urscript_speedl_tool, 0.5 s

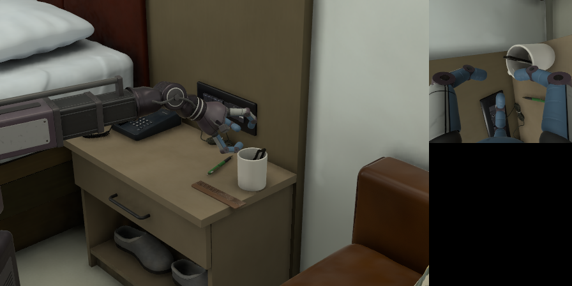R 71 781 1698, 77 56 29, -63 73 25, 52, tips 0 -34 134, 29 17 135, -29 17 134. Camera 1431, 0 43 90, 100 1 0

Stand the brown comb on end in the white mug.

speedl(in_tool([0.083, 0.166, -0.032, -0.43, 0.67, 1.43]), a=5)
rq_move(161)
set_thumb([0.000, 0.000, 0.000])
set_index([0.000, 0.000, 0.000])
set_middle([0.000, 0.000, 0.000])
